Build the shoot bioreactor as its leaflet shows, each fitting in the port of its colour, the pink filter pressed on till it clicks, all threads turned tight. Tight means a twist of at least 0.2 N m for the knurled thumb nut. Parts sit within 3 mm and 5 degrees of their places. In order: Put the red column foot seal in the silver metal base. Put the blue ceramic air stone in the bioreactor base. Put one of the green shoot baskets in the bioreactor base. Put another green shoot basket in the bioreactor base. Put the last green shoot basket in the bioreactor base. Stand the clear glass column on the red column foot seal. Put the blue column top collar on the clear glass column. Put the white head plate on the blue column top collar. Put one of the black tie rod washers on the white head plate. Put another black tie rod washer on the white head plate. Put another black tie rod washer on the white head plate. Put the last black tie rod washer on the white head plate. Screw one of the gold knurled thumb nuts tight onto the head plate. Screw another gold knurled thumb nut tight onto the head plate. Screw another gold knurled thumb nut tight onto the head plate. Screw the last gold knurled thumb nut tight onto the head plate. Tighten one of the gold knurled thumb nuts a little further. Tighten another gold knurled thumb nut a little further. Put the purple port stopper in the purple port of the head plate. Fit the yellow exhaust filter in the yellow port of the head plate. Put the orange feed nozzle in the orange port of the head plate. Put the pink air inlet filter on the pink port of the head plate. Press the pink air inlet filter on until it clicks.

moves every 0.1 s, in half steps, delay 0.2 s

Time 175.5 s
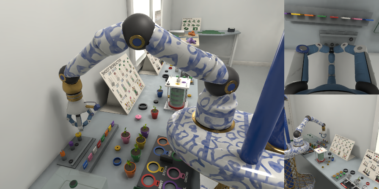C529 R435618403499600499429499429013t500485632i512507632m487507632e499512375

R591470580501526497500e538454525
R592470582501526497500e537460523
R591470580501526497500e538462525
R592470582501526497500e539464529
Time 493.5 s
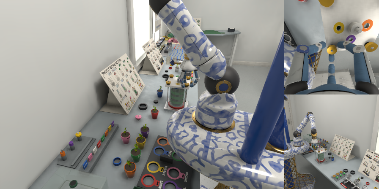C529 R561602463500600500581500559037t500474646i523513646m477514647e517497408

hold
R500470500
R498440505500498500500
R485426531500488500500
R470432562500478500500
R457458592499468498500e501512540
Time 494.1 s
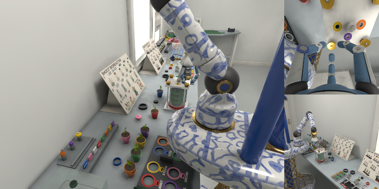C529 R560592465500600500579500561037t500474646i523513647m477514647e518495404

R449486607500460500500e498526567
R447506613498458501500
R452514604499462503500
R466530571501474502500
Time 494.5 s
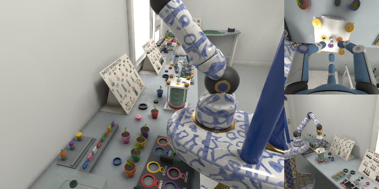C529 R550587486501600499561500579037t500474646i523513647m477514647e517500416

R482540537504486503500
R492530514504494503500
R498512505
hold
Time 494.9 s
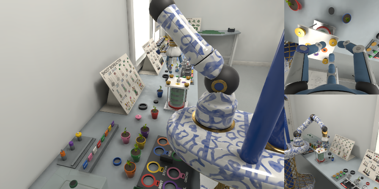C529 R545593496500600500550500586037t500474646i523513647m477514647e517505424

R500500500500500500500
hold
R500502500
R503510501
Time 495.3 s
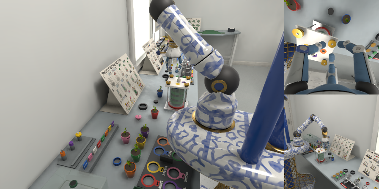C529 R545593496500600500550500586037t500474646i523513647m477514647e517505424

R503520501
R501528502
R500530500
R500524500
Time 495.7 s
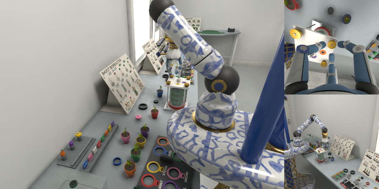C529 R546597496500600500550500587037t500474646i523513647m477514647e517506426

R500518500e491512505
R500510500
hold
hold
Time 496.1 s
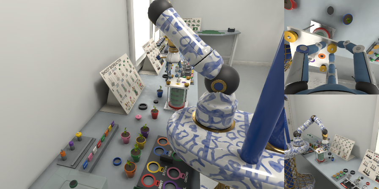C529 R546601496500600500550500586037t500474646i523513647m477514647e516508427

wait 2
Rt500502501i497498500m503498500
Rt500504501i495497500m504497500
Rt500504500m505497500
Rt500506500i495497500m505497500
Rt500506500i495497500m505497500
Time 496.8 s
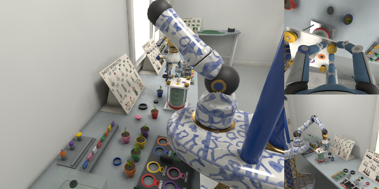C529 R546601496500600500550500586029t500477647i519511647m480511647e516508427

Rt500505500i499500500m505497500
Rt500500499i500500499m505497500
Rt500507497i490494495m508496496
Rt500518491i476486486m520489487
Rt500523488i471483481m525486481
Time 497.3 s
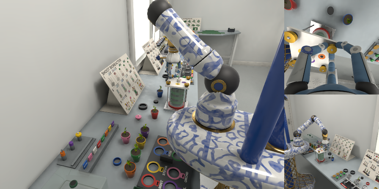C529 R546601496500600500550500586022t500481647i518510647m485509647e516508427

Ri472484482m524486483
R500498500500506500500t500523488i471484481m525484482
R500498500500514500500t500525486i468483477m528483479
R500498500500518500500t500528483i465481473m530481475
R500498500500518500500t500529482i463481471m531479473
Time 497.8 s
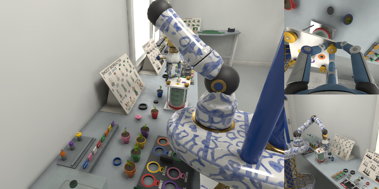C529 R546601496500600500552500585020t500482646i518509647m486509646e516509427

R500498500500516500500i463482472
R500498500500516500500i462483472m529478474
R501498502500514500500
R500500500500496500500
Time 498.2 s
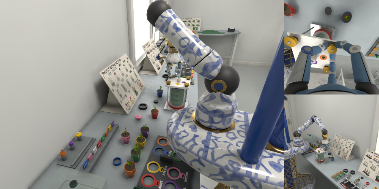C529 R546601496500600500562500578020t500483646i519507646m488511646e515509427

Ri460486472m529478475
hold
hold
hold
